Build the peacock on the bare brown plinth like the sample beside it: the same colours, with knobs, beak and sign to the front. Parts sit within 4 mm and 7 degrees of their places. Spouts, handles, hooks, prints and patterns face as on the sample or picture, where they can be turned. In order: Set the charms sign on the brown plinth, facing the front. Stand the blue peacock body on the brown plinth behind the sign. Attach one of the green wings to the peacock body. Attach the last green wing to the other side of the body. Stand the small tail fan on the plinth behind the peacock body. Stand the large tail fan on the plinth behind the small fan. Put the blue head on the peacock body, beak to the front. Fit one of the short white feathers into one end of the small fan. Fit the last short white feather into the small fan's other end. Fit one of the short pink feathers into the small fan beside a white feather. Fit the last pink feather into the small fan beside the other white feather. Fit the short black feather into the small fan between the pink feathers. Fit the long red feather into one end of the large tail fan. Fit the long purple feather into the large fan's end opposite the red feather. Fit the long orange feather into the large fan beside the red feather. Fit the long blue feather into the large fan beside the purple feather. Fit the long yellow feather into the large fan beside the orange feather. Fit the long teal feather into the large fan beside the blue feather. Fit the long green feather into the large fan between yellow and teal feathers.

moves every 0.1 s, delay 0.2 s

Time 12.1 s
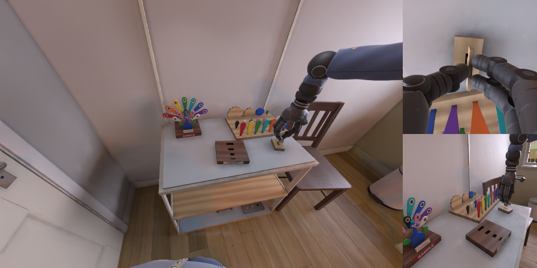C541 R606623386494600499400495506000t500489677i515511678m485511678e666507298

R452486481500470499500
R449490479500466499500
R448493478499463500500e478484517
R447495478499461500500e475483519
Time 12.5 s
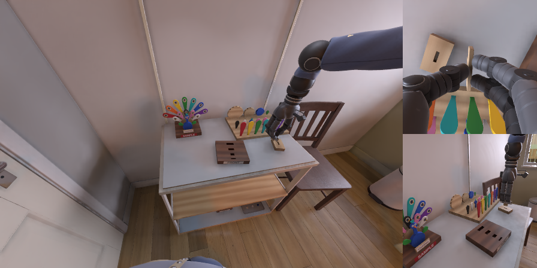C541 R586615378496600498407496463000t500488677i515511678m485511678e659498301

R447497479499460500500e474485520
R447498478499460500500e473488521
R448499478499462501500e472489521
R450501479498465501500e472491522
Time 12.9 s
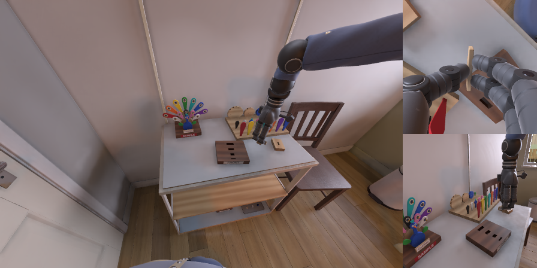C541 R568614370499600496436496423000t500488677i515511678m485511678e650492307

R453504481498469501500e472493522
R458508483498475501500e475498521
R466510485499481501500e479502519
R475513489499486501500e487506516
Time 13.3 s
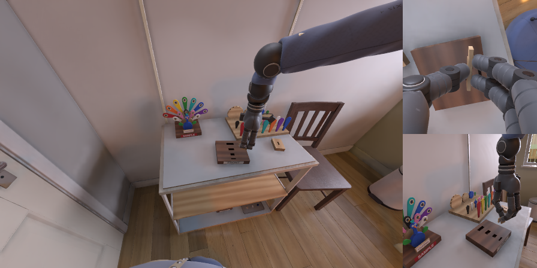C541 R546616361501600493484494402000t500488677i515511678m485511678e634486319

R483514492499490502500e492509513
R491513496500494501500
R496509498500496501500
R498505499
